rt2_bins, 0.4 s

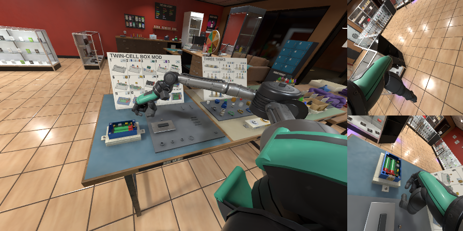R 534 -257 52, 4 3 -100, 66 75 5, 7, tips 18 31 107, 18 63 108, 6 43 74, -10 40 66, -22 39 59. L 477 360 298, 0 0 -100, -85 -53 0, 96, tips 15 12 123, 21 -106 124, 4 -106 125, -13 -107 122, -28 -104 102. Base. Head -40 30. Camera 134 -58 390, 58 -56 -59, -64 -76 10

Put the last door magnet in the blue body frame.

0 117 72 114 129 129 160 235 128 128 128 128 128 128 128 128 128 128 128 128 128 128 128 128 128 128 128 128 128 0 128 128 128 128 128 128 128 128 128 128 128 128 128 128 128 128 128 128 128 128
